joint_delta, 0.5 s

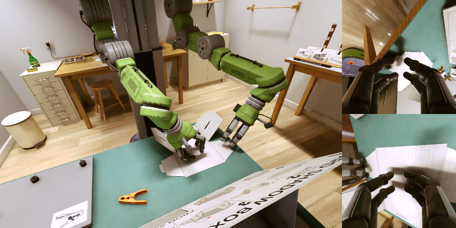R joints -9 25 55 1 56 -92 122, 617 8 24, 1 48 -88, -1 -88 -48, 21, tips 18 -18 147, 18 19 147, -18 19 146, -18 -18 146. L joints 9 31 40 14 68 -110 153, 630 149 28, 0 -55 -83, 62 -66 43, 20, tips 18 18 147, 18 -18 147, -18 -8 143, -18 18 147. Torso joints 636. Base. Camera 975 -193 467, -78 27 -56, 37 93 -7

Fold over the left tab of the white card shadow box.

R499499489501502508493502t500500500i500502501m500507504r500500500 L500496504501501502502501t500500500i500500500m500491503r500500500
